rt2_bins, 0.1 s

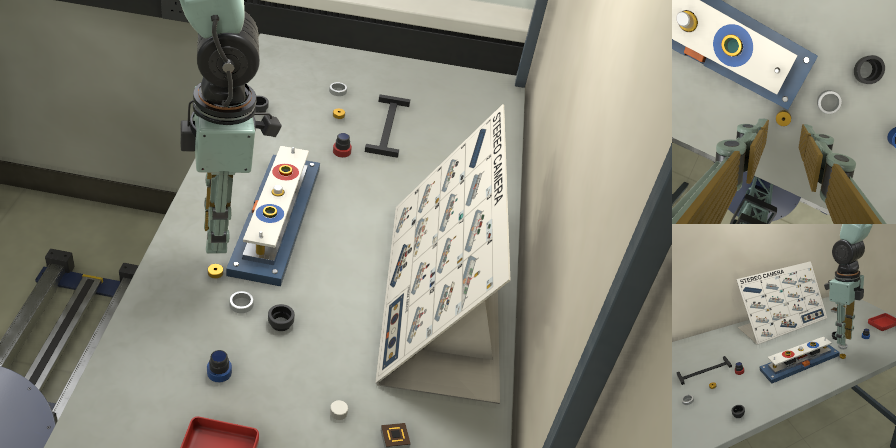R 577 146 907, -6 -2 -100, 35 -94 0, 43. Base. Camera 889 -829 1851, -9 74 -67, 98 19 8

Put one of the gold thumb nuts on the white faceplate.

0 128 128 128 128 128 128 193 128 128 128
